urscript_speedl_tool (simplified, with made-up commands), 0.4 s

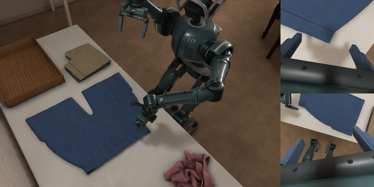R -26 660 934, -13 95 -29, -91 -1 41, 110. L 48 1011 648, -8 99 14, 65 -5 75, 110. Base. Camera 1886, 2 77 64, 100 -2 0

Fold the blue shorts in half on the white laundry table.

right: speedl(in_tool([0.000, 0.000, 0.000, 0.00, 0.00, 0.00]), a=5)
right: rq_move(0)
left: speedl(in_tool([-0.010, -0.024, 0.035, 0.07, -0.28, 0.35]), a=5)
left: rq_move(0)
set_base([0.000, 0.000, 0.000])
